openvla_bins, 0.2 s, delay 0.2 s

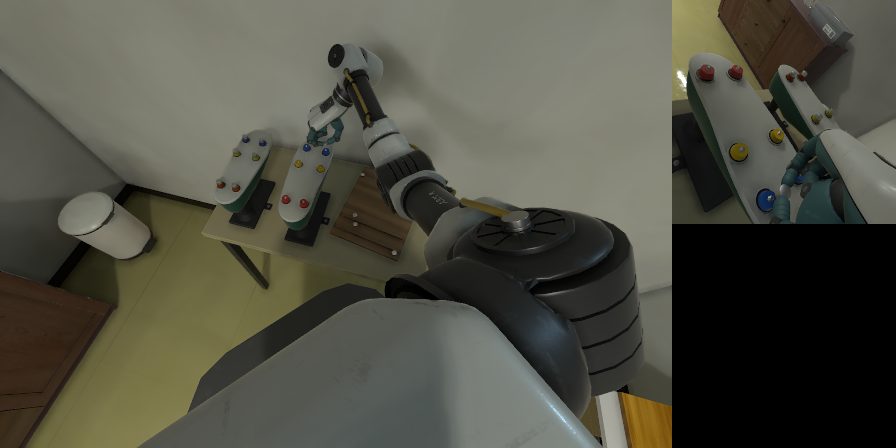R -32 -227 778, 0 48 88, -96 24 -13, 3, tips 17 33 106, 18 58 108, 7 45 63, -11 43 56, -22 42 51. Base. Head -33 61. Camera 785, 0 -48 -88

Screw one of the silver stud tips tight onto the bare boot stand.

128 131 133 128 128 128 0 128 128 128 128 128 128 128 128 128 128 128 128 128 128 128 128 128 128 128 128
